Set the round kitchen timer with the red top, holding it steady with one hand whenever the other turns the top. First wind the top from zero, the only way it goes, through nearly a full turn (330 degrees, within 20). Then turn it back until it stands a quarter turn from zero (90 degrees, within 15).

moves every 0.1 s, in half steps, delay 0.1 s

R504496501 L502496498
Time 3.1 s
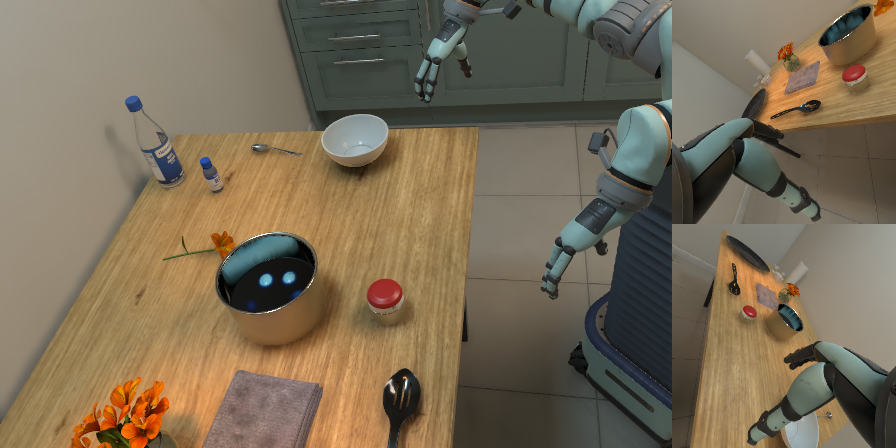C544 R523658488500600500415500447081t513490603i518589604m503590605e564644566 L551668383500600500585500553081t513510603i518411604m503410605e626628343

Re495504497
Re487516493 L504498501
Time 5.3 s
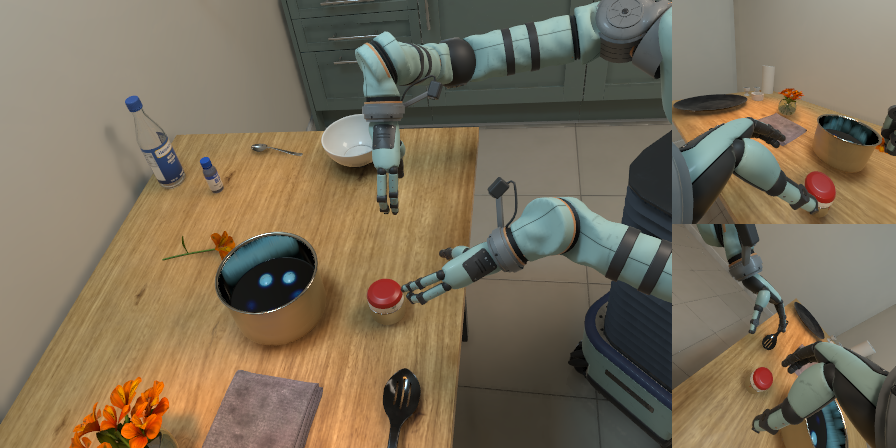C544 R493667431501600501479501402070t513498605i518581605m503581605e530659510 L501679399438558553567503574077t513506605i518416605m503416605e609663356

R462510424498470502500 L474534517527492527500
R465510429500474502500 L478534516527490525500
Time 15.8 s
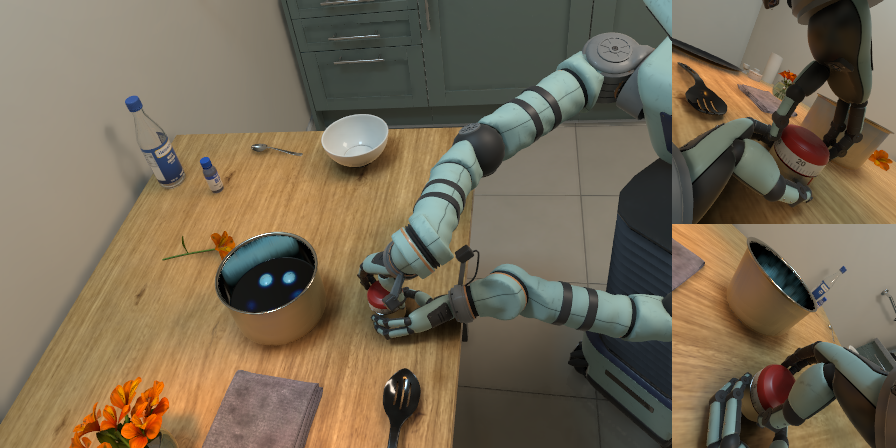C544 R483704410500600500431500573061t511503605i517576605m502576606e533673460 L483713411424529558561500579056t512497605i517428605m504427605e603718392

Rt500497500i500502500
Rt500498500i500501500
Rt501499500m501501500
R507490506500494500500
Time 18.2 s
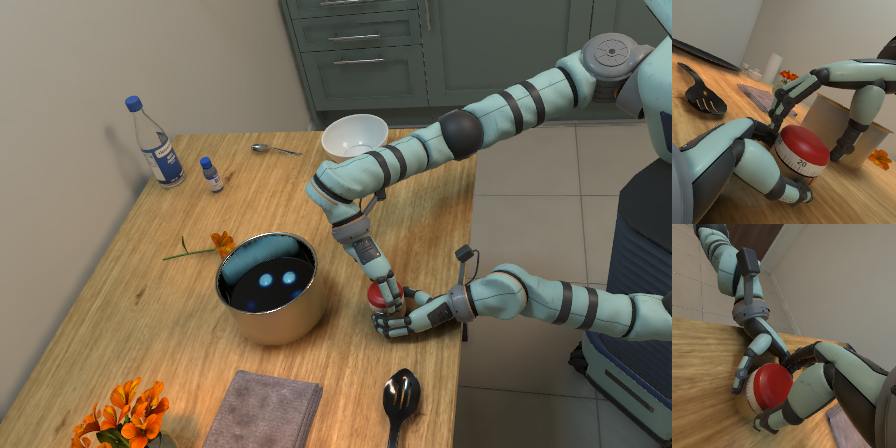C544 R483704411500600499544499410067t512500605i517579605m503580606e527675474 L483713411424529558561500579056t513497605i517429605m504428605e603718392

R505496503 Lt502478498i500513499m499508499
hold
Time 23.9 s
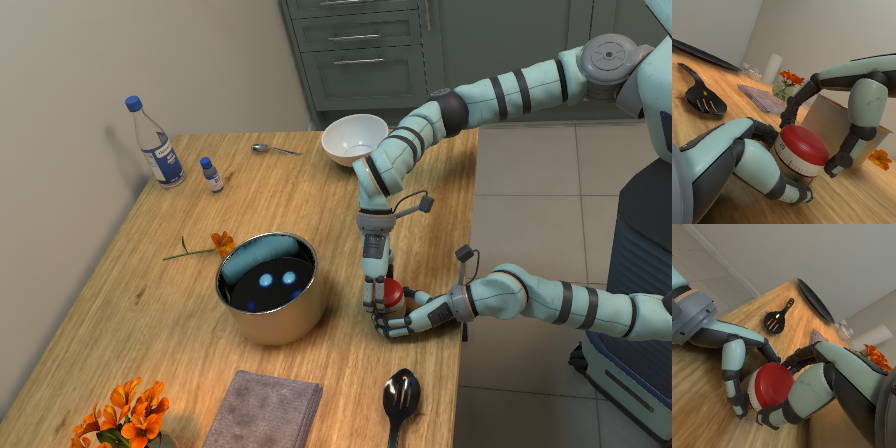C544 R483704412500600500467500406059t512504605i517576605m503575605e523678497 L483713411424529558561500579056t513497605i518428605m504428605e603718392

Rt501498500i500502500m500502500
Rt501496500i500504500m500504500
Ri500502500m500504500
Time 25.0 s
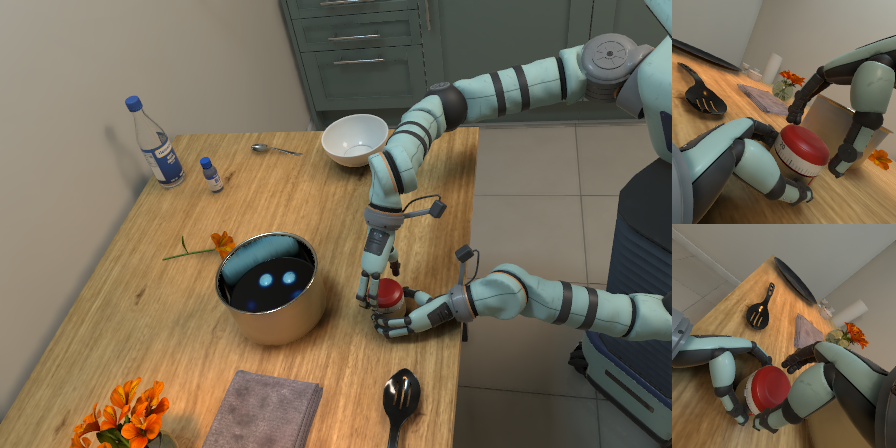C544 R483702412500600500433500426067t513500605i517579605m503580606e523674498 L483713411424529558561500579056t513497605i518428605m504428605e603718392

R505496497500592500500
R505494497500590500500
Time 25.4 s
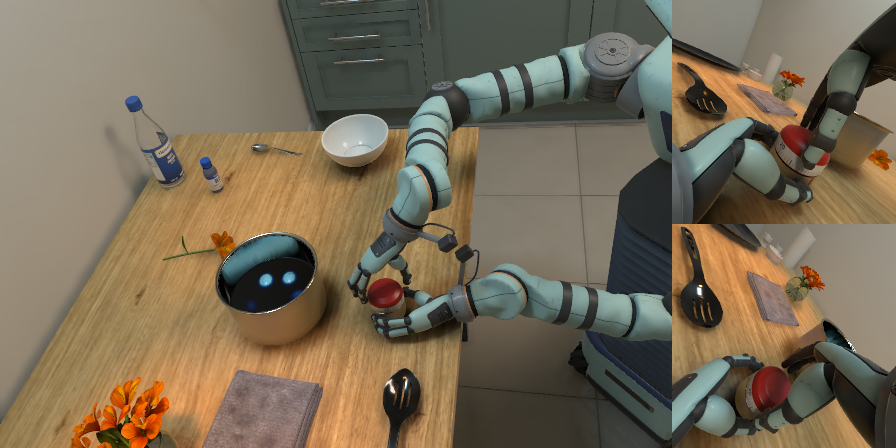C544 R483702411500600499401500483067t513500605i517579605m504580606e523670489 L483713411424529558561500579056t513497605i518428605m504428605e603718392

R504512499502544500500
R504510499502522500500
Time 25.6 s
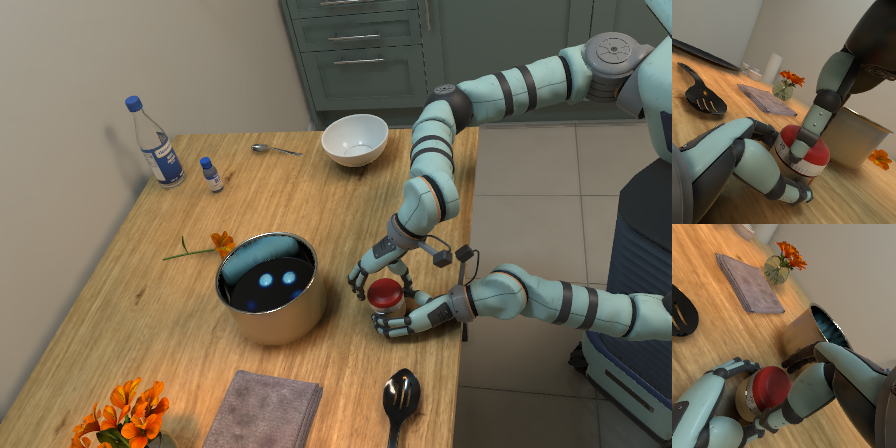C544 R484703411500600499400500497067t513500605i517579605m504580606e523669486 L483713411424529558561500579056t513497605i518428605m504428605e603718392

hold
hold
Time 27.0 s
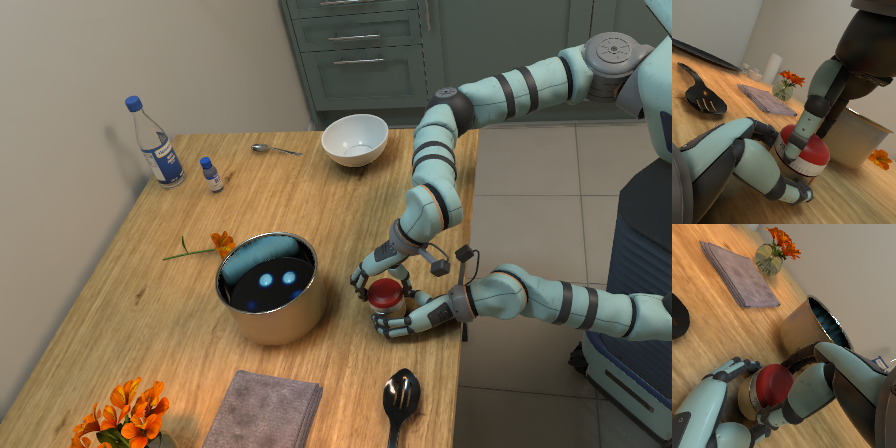C544 R484704411500600500400500503058t513504605i518575605m503575605e524669484 L483713411424529558561500579056t513497605i518428605m504428605e603718392

R504496501500496500500t500514500i500489500m500494500
R504496501500478500500t500514499
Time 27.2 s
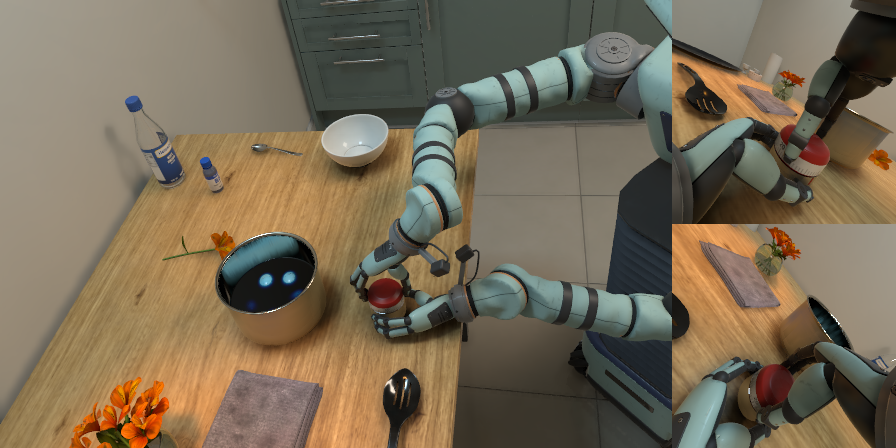C544 R484704411500600500400500503057t513505605i518574605m503574605e524669484 L483713411424529558561500579056t513497605i518428605m504428605e603718392

R504496501500454500500
R504496501500430500500t500513499i499489500
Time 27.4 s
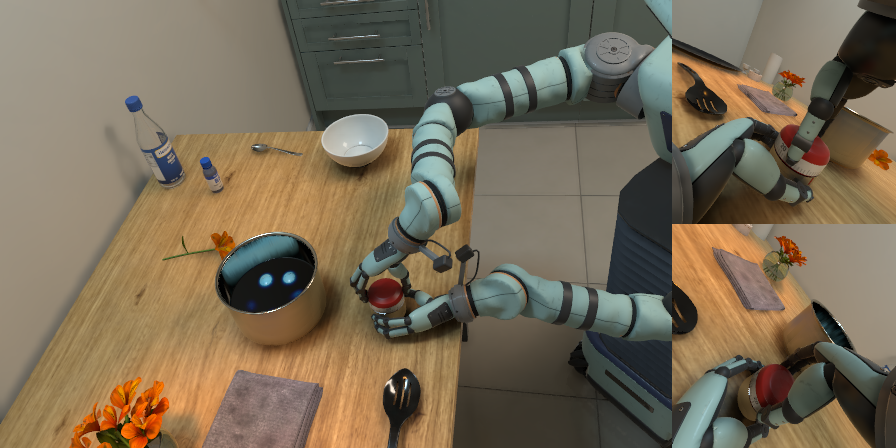C544 R484704411500600500400500491056t513505605i518574605m503574605e524670486 L484713411424529558561500579056t513497605i518428605m504428605e603718392

R503496503500412500500
R502496502500404500500
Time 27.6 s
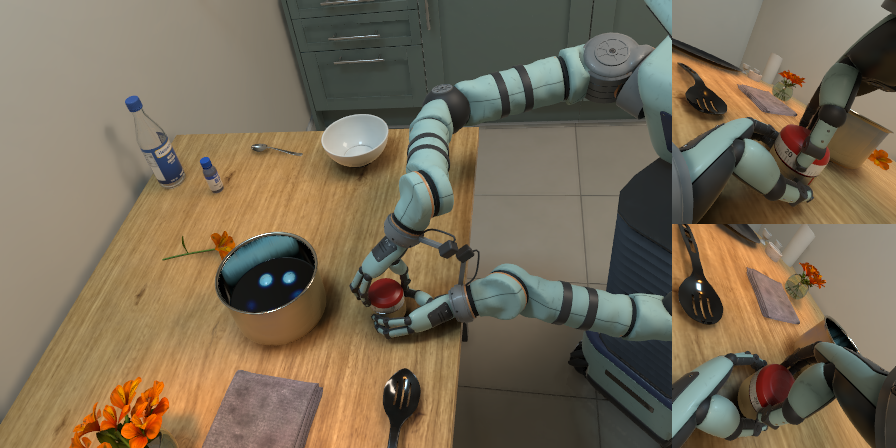C544 R484704411500600500408500462056t513505605i518574605m503574605e523672491 L484713411424529558561500579056t513497605i518428605m504428605e603718392

R502496502500402500500
R502496502500404500500
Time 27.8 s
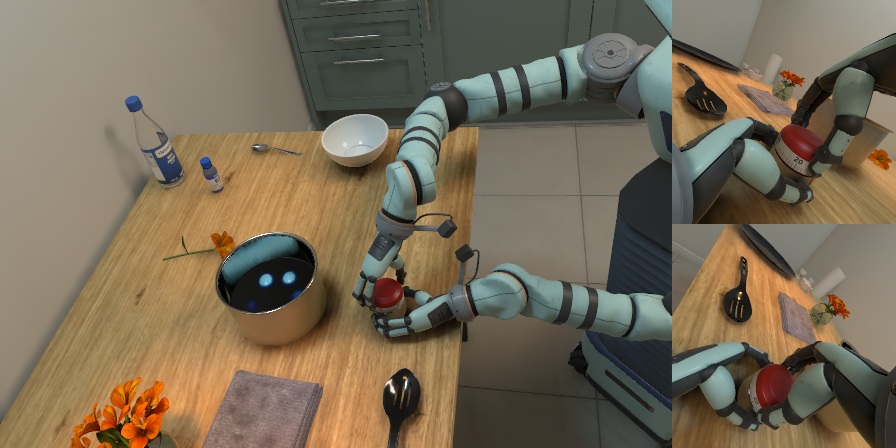C544 R484704411500600501428500431056t513505605i518574605m503574605e523674496 L484713411424529558561500579056t513497605i518428605m504428605e603718392

R502496500500404500500
R500496500500404498500
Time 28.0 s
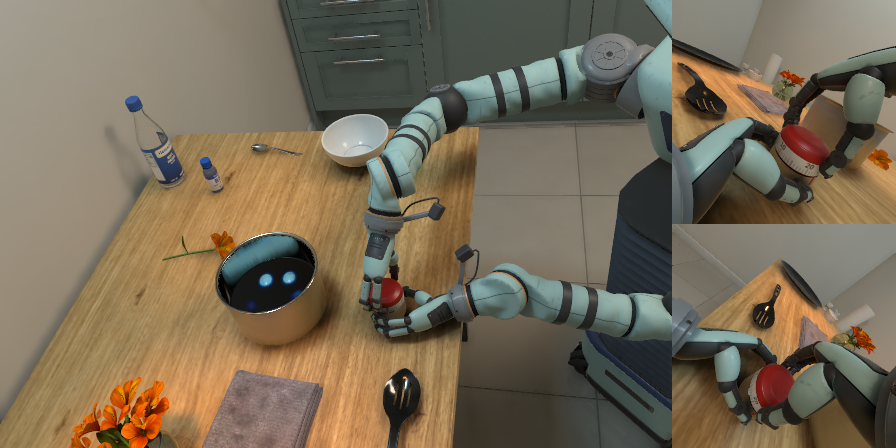C544 R483704412499600501457500409056t513505605i518574605m503574606e523676498 L483713411424529558561500579056t513497605i518429605m504428605e603718392

R500498500500404498500
R502498500500412500500
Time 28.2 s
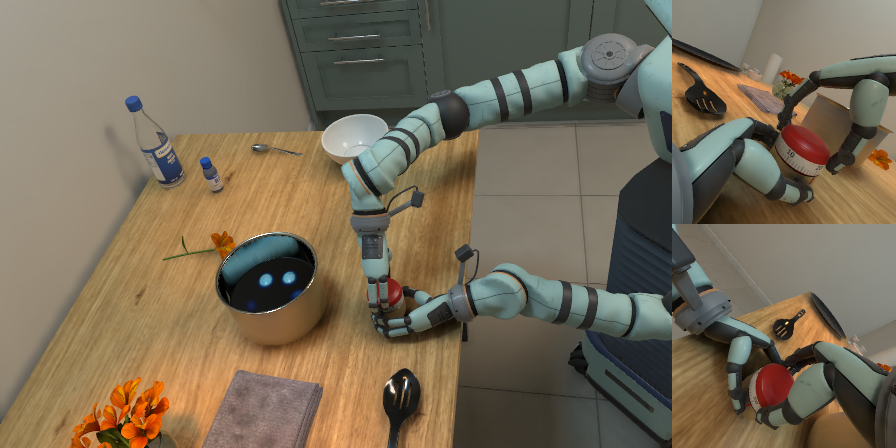C544 R483704412500600500502500400056t514505605i518574605m503573606e523678491 L483713411424529558561500579056t514497605i518428605m504428605e603717392

R502498500500424500500
R504498499500444500500
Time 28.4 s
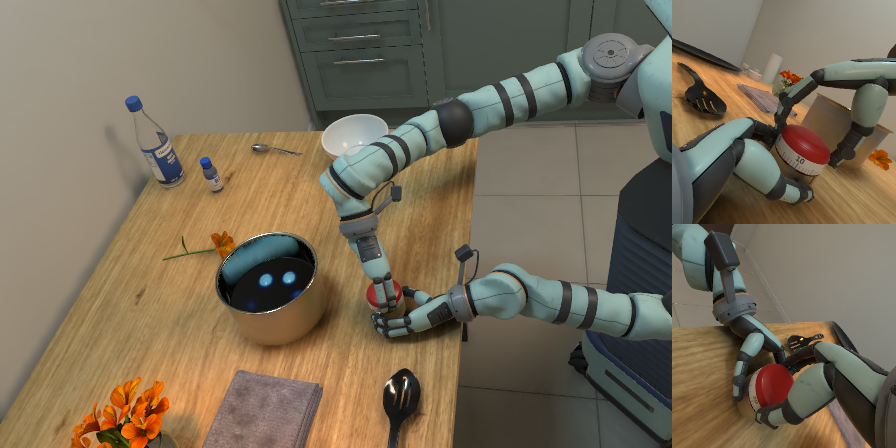C544 R483704412500600500525500403056t514505605i518574605m503573606e524677487 L483713411424529558561500579056t514497605i518428605m504428605e603717392

R506498499502462500500
R506498501502480500500
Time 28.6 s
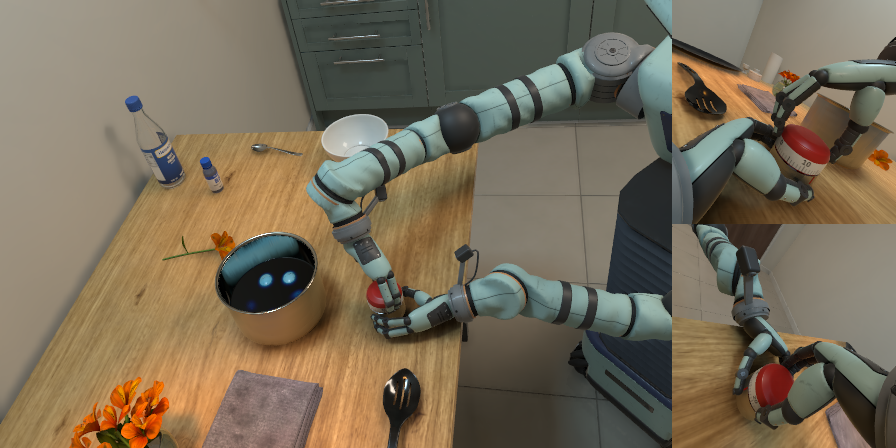C544 R483704411500600499545499411056t514505605i518574605m503573606e526672476 L483713411424529558561500579056t514497605i518428605m504428605e603717392

hold
R505498503502498500500 Lt499478499
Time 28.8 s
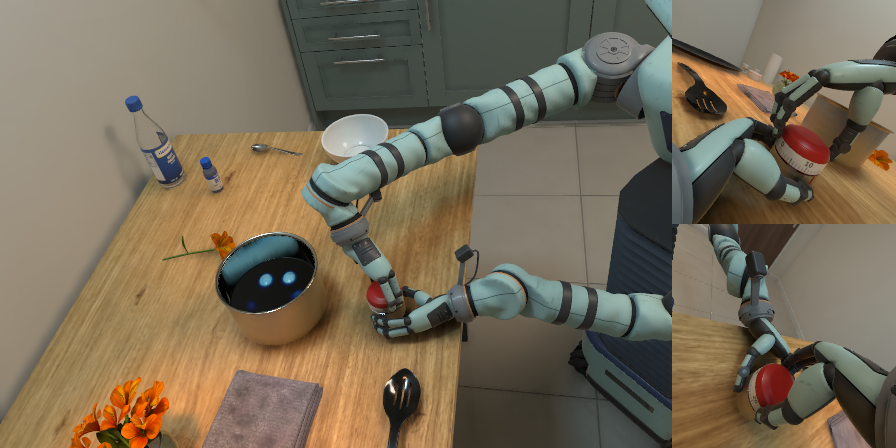C544 R483704411500600499548499412056t514505605i518573605m503573606e526672475 L483713411424529558561500579056t514497605i518428605m504428605e603717392

Rt497514499m500496499
hold
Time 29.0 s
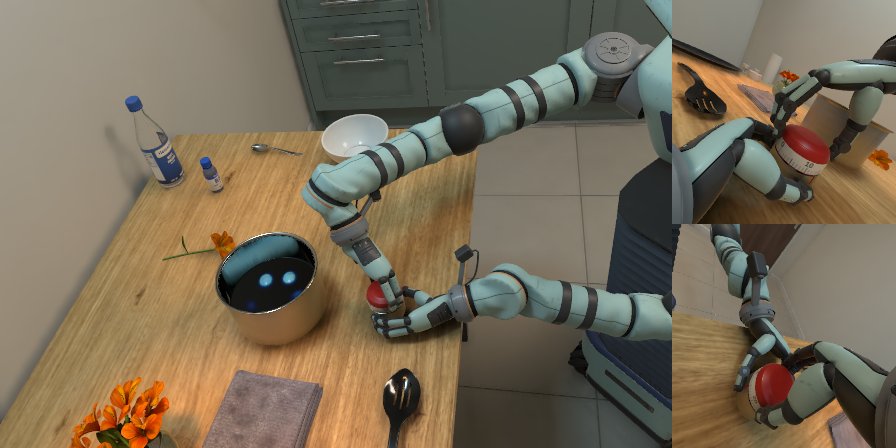C544 R483704411500600500549500413056t514505605i518574605m503573606e526671474 L483713411424529558561500579056t514497605i518428605m504428605e603717392

R506496501500500500500
hold
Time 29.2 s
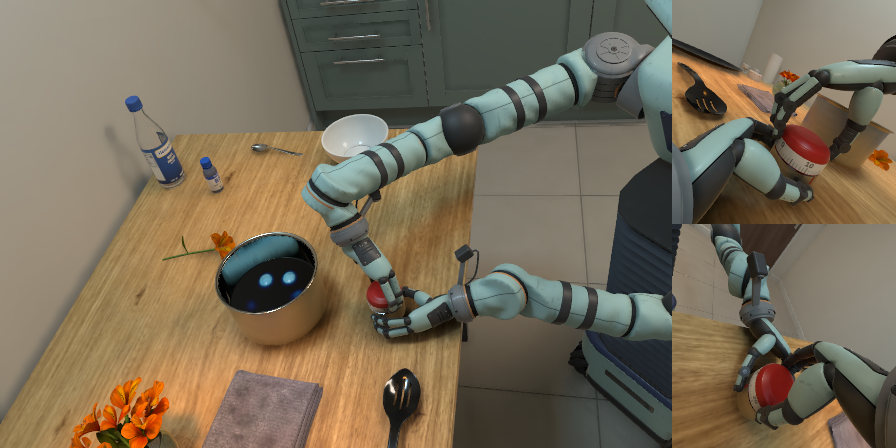C544 R483704411500600499549499413056t514505605i518574605m503573605e526671474 L483713411424529558561500579056t514496605i518428605m504428605e603717392

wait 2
Rt498512500i500491500 Lt499481499i499512499m500507499
Rt499505500i500496500m500498500 Lt500492500i500505500m500503500
Rt500499500i500501500m500501500 Lt500501500i500499500m500499500
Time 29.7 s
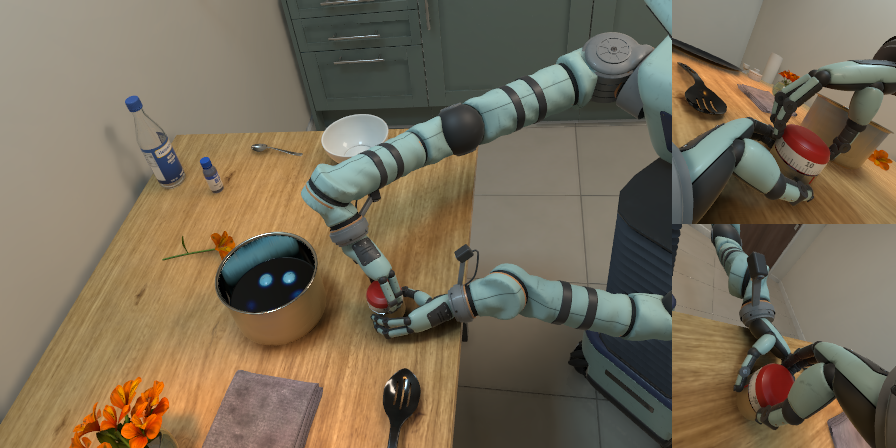C544 R483704411500600499549499413056t514505605i518574605m503573605e526671474 L483713411424529558561500579056t514497605i517428605m504428605e603717392

Rt500499500 Lt500501500m500499500
Rt500498500i500502500m500502500 Lt500502500i500499500m500498500
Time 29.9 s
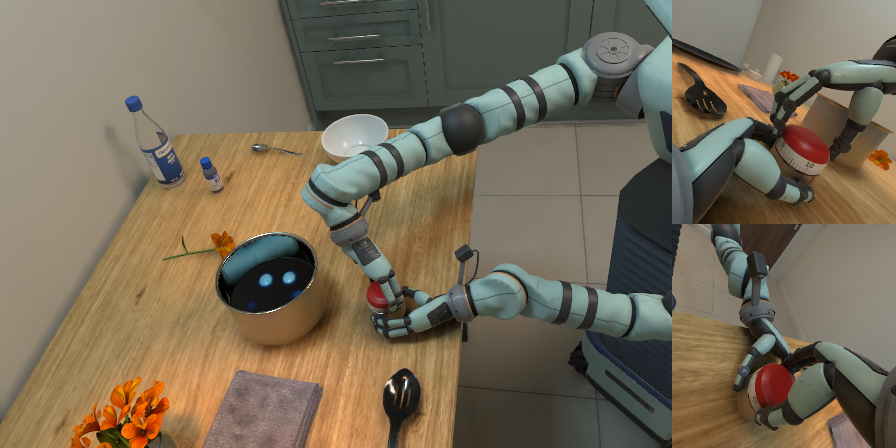C544 R483704411500600499549499413059t514503605i518575605m503574605e526671474 L483713411424529558561500579059t514498605i518426605m504426606e603718392

Rt500498500i500502500m500503500 Lt500502500i500498500m500498500
Rt500496500i500504500m500505500 Lt500504500i500495500m500495500
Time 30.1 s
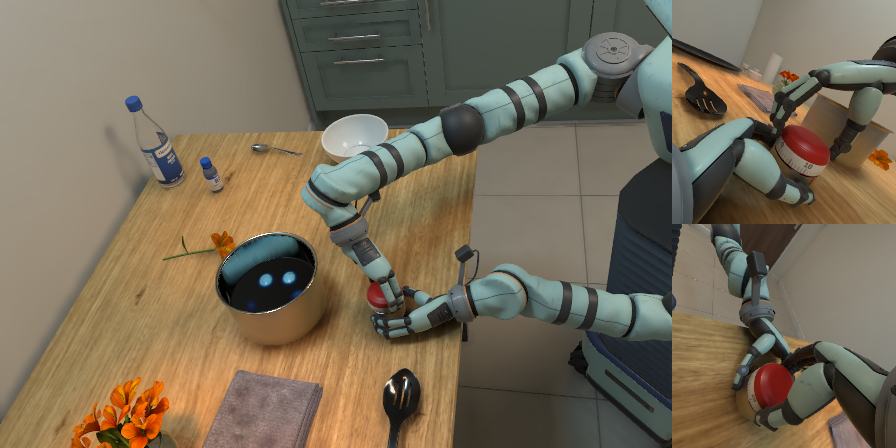C544 R483704411500600500549500413061t514502605i518576605m503576605e527671474 L483713411424529558561500579061t514499605i518426605m504425606e603718392

Rt499495500i500505500m500505500 Lt500504500i500493500m500494500
Lt499503500
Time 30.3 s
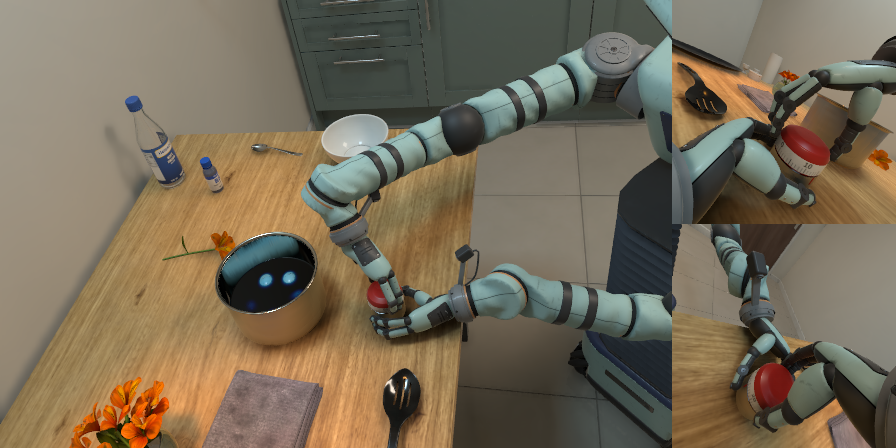C544 R483704411500600500549500413067t514499605i518579605m503579605e527671474 L483713411424529558561500579068t514502605i518422606m504422606e603718392

Lt499500500
L504496499
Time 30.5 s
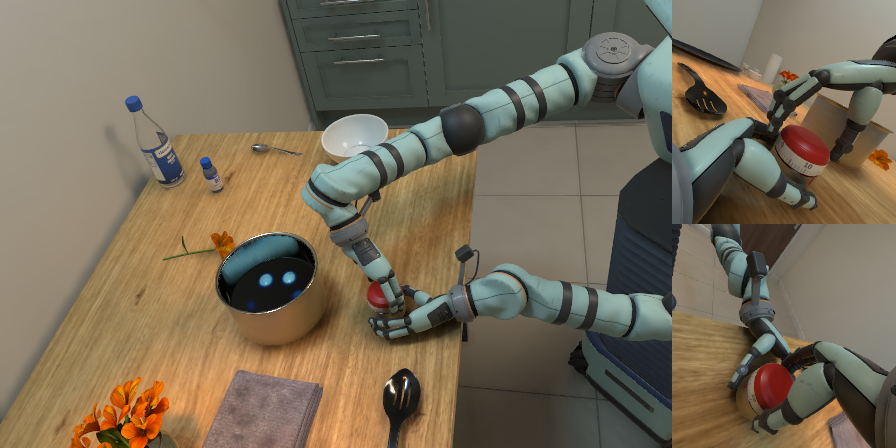C544 R483704411500600500549500413070t513498605i518581605m503580605e527671474 L483713411424529558561500579071t513503605i518419606m504420606e603718392

R506484501500510500500 L510492492
R507468504502522500500 L520488486e507504477
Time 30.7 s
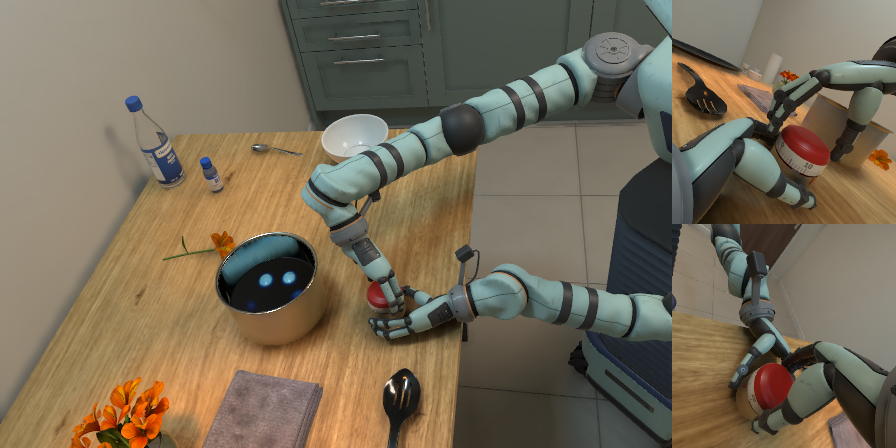C544 R483704411500600500548500412071t513497605i518581605m503580605e527671474 L484713411424529558561500579071t513502605i518419606m504419606e603718392

R508456508502528500500t500501500 L534482477e516510454
R508452508500530500500 L546474467e523510435
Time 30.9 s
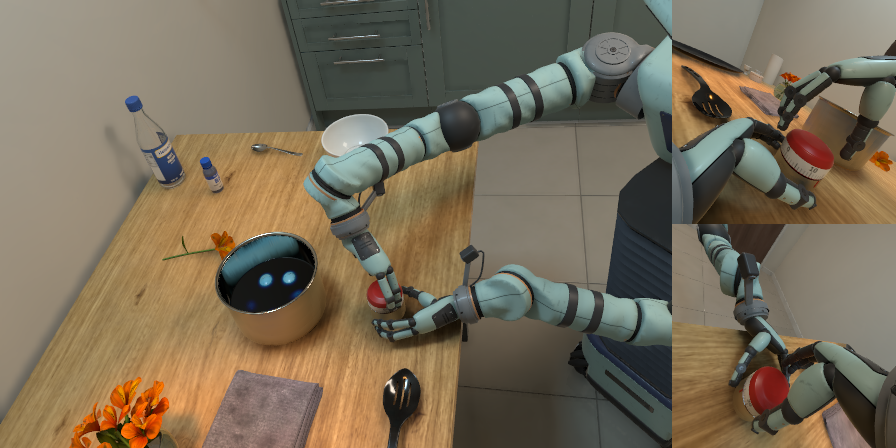C544 R483698412500600501536501407071t513497605i518581605m503580605e525671480 L487711408424529558561500579071t513502605i518419606m504419606e605720387

R510450510498532500500 L550466462e523502427
R511450515500532500500 L549460464e521492425
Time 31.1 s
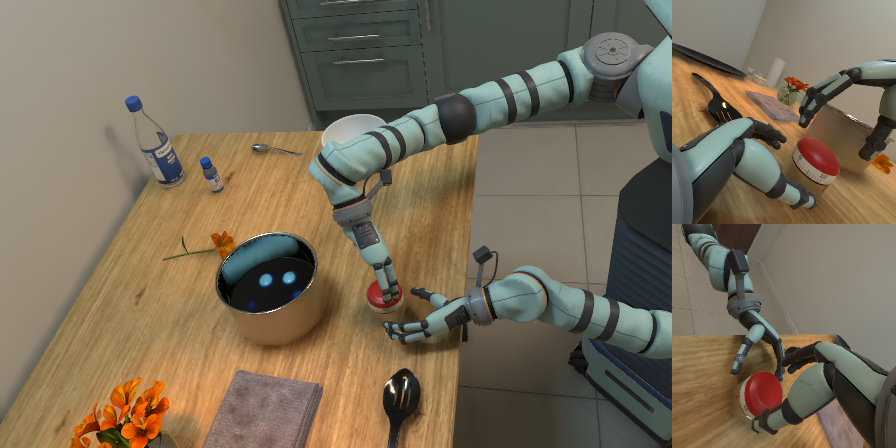C544 R484693413500600500524500403070t513498605i518581605m503580605e524671485 L493708403424529558561500579071t513502605i518419606m504419606e608721380

R513452517500532500500 L547456465e521490435
R514452520500532500500 L544454467e517494453
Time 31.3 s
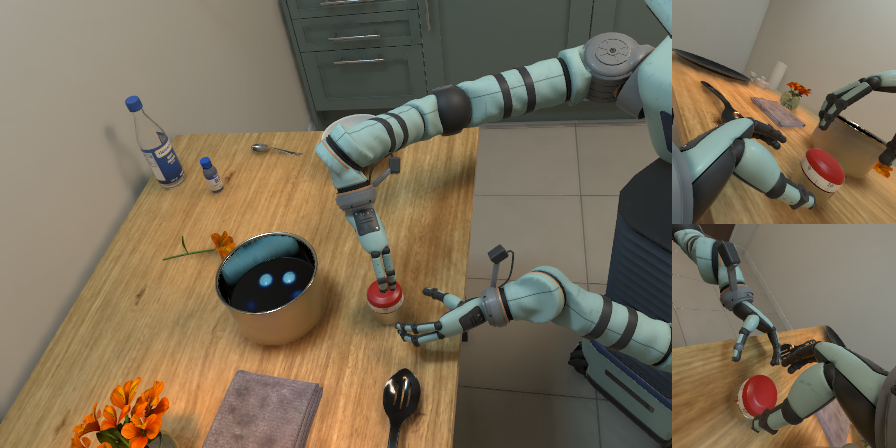C544 R485689414500600501515501401070t513498605i518581605m503580605e523670488 L496705401424529558561500579071t513502605i518419606m504419606e610720375

R515450524500532500500 L537458473e514494466
R517450526500530500500 L527466481
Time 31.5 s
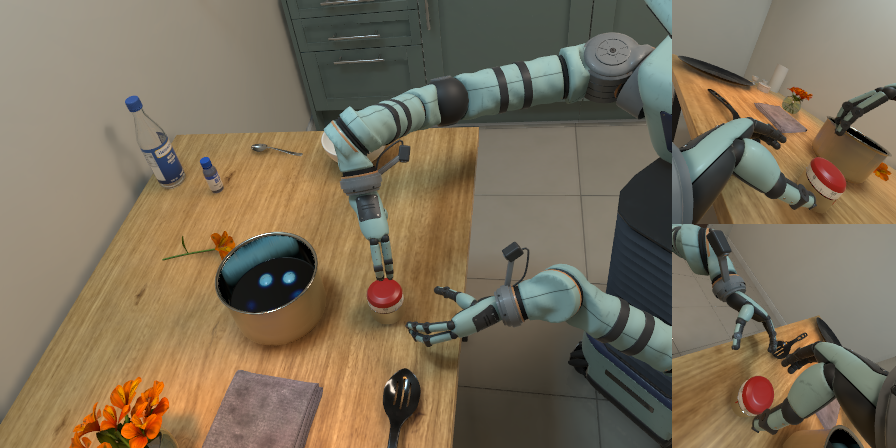C544 R486683417499600501499501400070t513498605i518581605m503580605e523667495 L502699397424529558561500579071t513502605i518419606m504419606e613720369

R516458522498526500500 L514478491
R513470517498520500500
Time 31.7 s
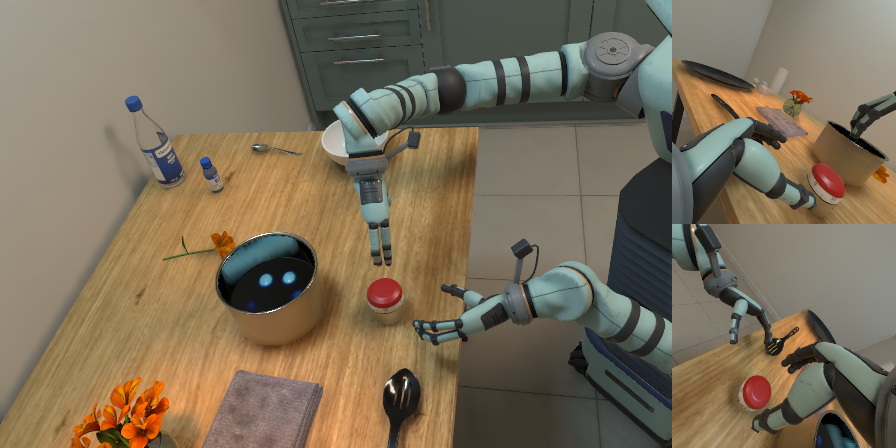C544 R488678420499600500489500401070t513498605i518581605m503580605e523665500 L503697396424529558561500579071t513502605i518419606m504419606e613719367

R508482510500510500500 L502496498
hold
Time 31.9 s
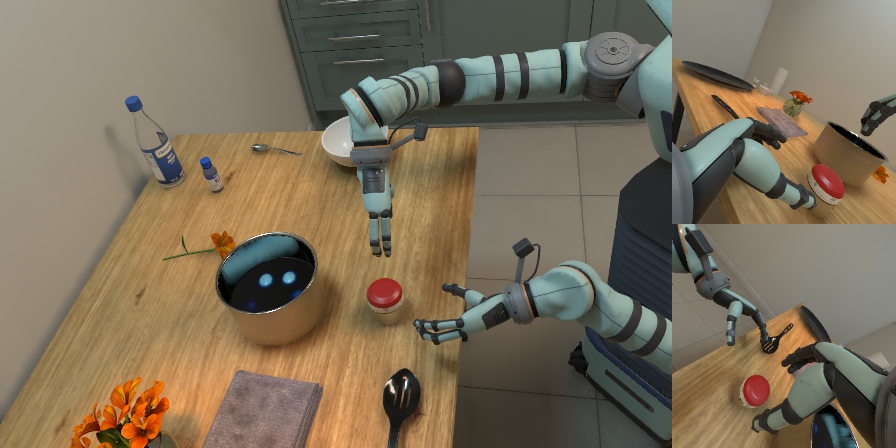C544 R488677421499600500484500401070t513498605i518581605m503580605e523664501 L503697396424529558561500579071t513502605i518419606m504419606e613719367

R504496501
hold
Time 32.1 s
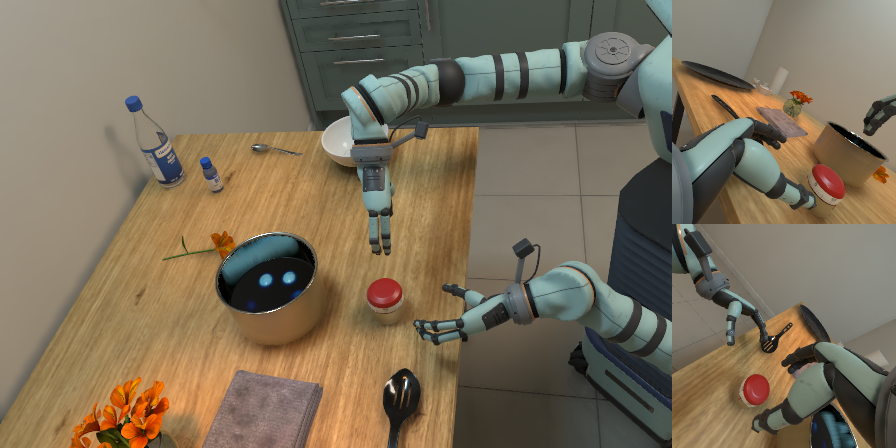C544 R488677421499600500484500401070t513498605i518581605m503580605e523664502 L503697395424529558561500579071t513502605i518419606m504419606e613719367

hold
hold
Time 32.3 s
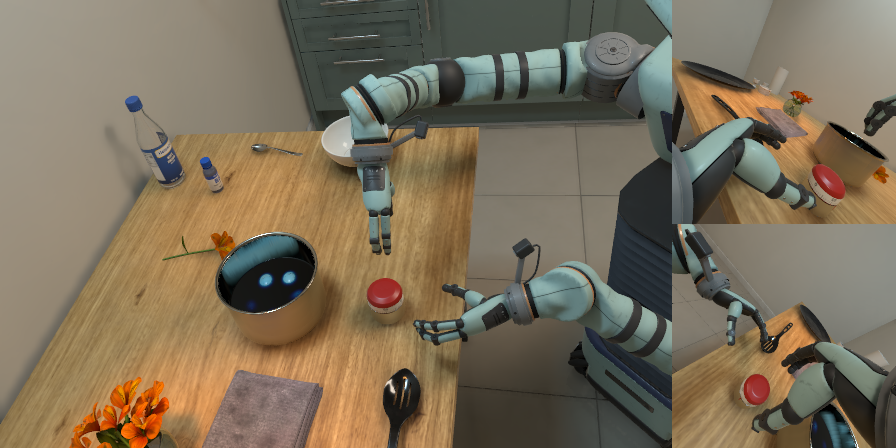C544 R488677421499600500484500401070t513498605i518581605m503580605e523664502 L503697395424529558561500579071t513502605i518419606m504419606e613719367

hold
hold
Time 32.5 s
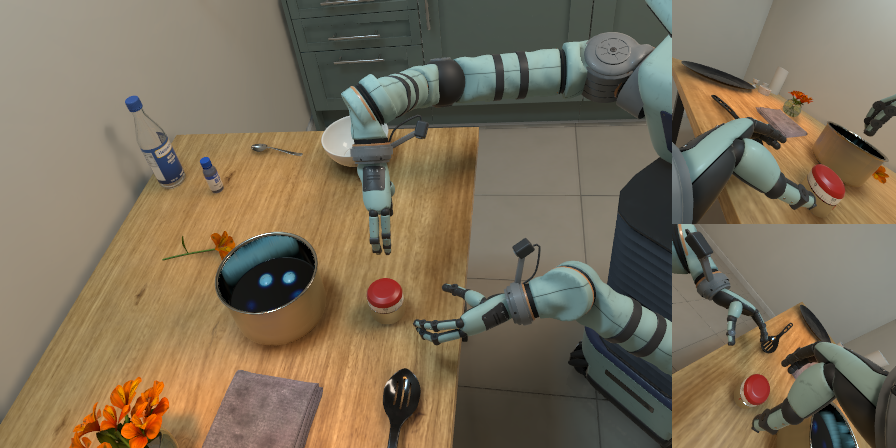C544 R488677421499600500484500401070t513498605i518581605m503580605e523664502 L503697395424529558561500579071t513502605i518419606m504419606e613719367

hold
hold
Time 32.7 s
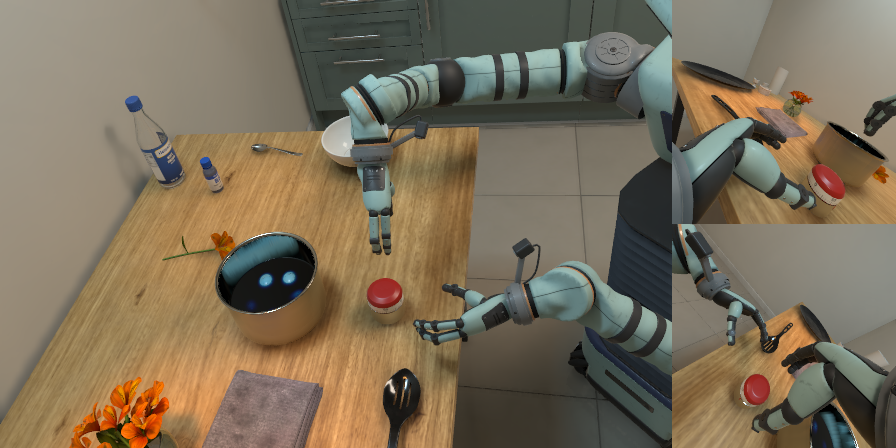C544 R488677421500600500484500401070t513498605i518581605m503580605e523664502 L503697395424529558561500579071t513502605i518419606m504419606e613719367

hold
hold
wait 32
done
